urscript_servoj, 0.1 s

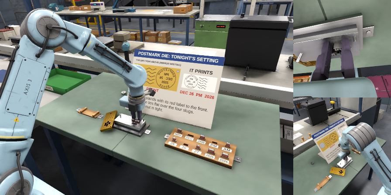R joints -13 37 -33 106 14 53 130, 544 -90 50, 0 1 -100, 1 -100 -1, 18. Torso joints 507. Base. Camera -10 -473 542, 74 45 -51, 49 -87 -6
servoj([-0.2278, 0.6387, -0.5831, 1.8538, 0.2393, 0.9319, 2.2767])
rq_move(191)
set_torso([0.507])
set_base([0.000, 0.000, 0.0000])

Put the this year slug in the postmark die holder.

servoj([-0.2326, 0.6255, -0.5922, 1.8474, 0.2218, 0.9537, 2.2774])
